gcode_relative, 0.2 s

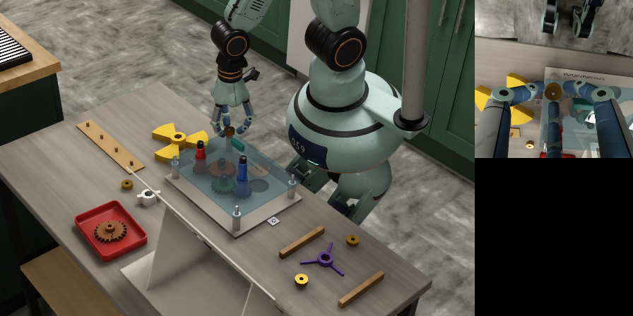R 255 -59 74, -1 0 -100, 38 92 0, 33, tips 0 -24 146, 21 12 146, -22 12 146. Base. Camera 1171 1030 1115, -51 -59 -63, -77 64 2

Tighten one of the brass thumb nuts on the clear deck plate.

G91 G1 X0.0 Y0.0 Z0.0 A-0.1 B0.1 C25.7 S33.2
